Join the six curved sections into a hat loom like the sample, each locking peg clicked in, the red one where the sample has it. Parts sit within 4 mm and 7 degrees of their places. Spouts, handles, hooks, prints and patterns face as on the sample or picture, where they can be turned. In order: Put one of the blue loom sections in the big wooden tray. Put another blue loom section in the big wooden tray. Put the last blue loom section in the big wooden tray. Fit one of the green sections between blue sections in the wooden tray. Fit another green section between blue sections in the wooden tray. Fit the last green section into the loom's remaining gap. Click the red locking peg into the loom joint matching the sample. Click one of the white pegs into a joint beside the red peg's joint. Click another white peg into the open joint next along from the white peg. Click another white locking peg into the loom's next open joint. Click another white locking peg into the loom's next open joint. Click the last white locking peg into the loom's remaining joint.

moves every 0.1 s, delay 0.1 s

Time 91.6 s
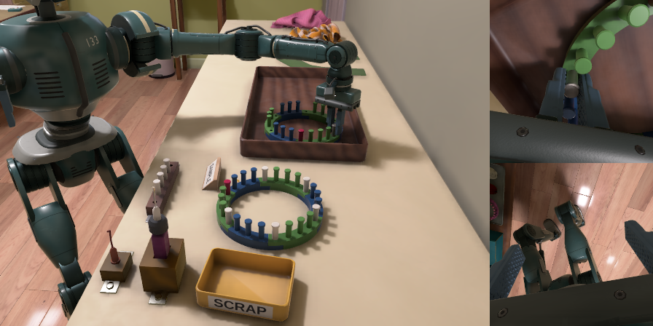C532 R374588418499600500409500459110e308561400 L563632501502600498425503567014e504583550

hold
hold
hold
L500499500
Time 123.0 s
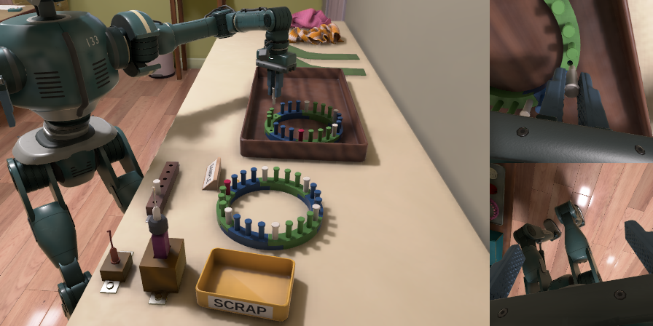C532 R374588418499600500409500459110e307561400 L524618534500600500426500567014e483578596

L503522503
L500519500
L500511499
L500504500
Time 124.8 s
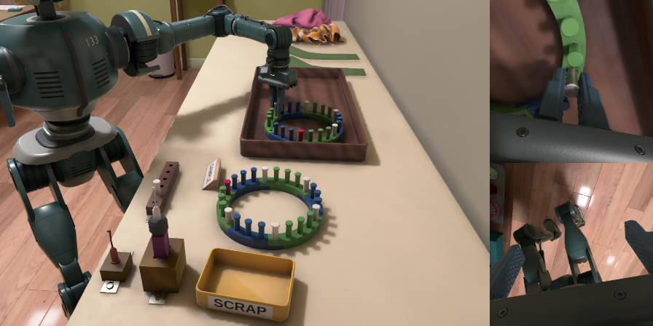C532 R374588418500600500409500459110e307561400 L525630536501600499427501568014e481577598

hold
hold
L500507500
L500511500500500500500
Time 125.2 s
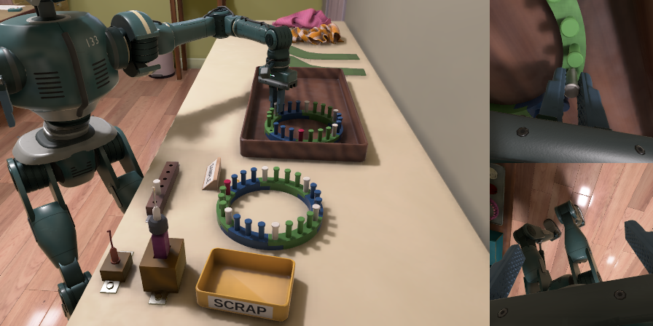C532 R374588418500600500409500459110e307561400 L525631536501600499427501568014e481578598

L500514500
L500517500
L500517500
L500512501
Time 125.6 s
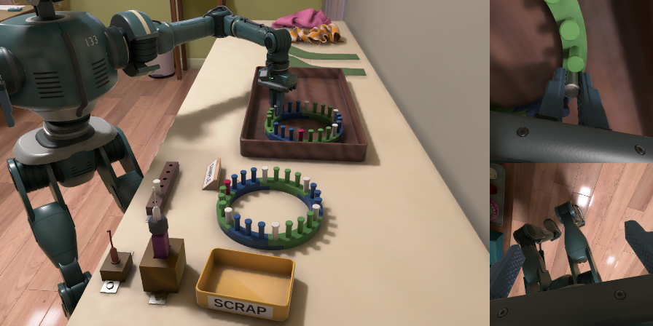C532 R374588418500600500409500459110e307561400 L525633535502600498427502568014e481578598

L500507500
L500501500
L500500500
hold
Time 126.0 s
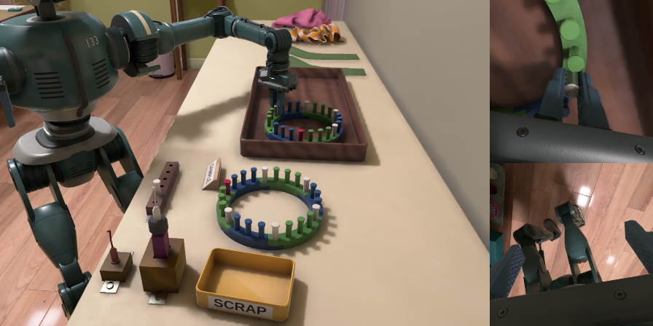C532 R374588418499600500409500459110e307561400 L525633535501600499427502568014e481578598

hold
hold
L500500500500500500518
hold
hold
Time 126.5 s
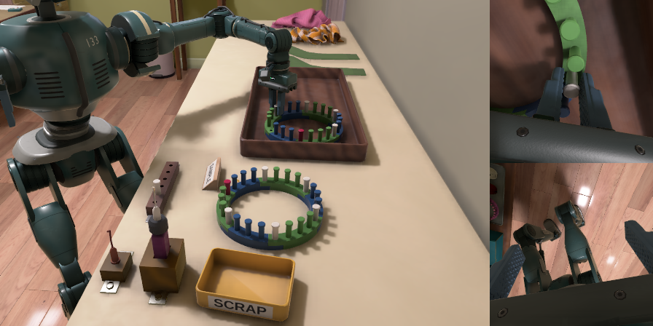C532 R374588418499600500409500459110e307561400 L525633535501600499427502568022e481578598

hold
L500499500
L500491499
L500481499
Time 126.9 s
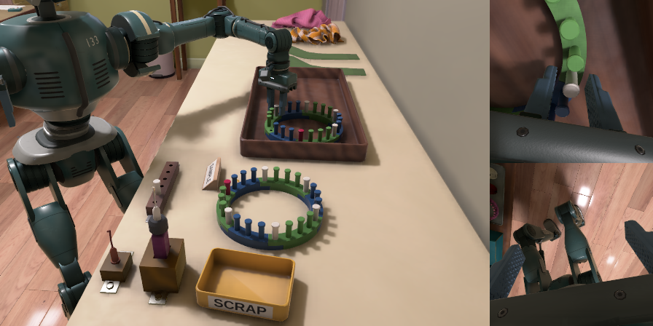C532 R374588418499600500409500459110e307561400 L525632535501600499427501568032e481578598

L498469496500499500500
L493462491500498500500
L483471477500496500500
L473487463501493501500
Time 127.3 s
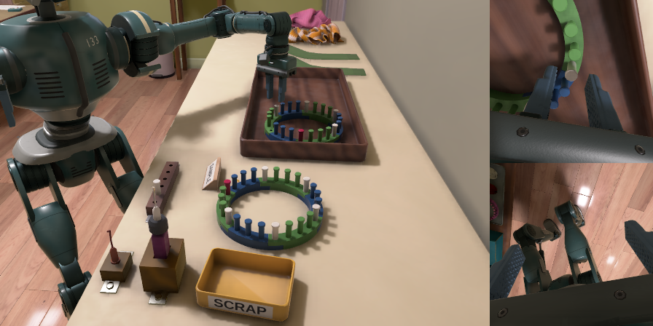C532 R374588418499600500409500459110e307561400 L523619533501600498425502566032e482578597

L468497456501491501500
L466500454500491500500
L466500455500491500500
Re499500500 L466500454500491501500e522500465
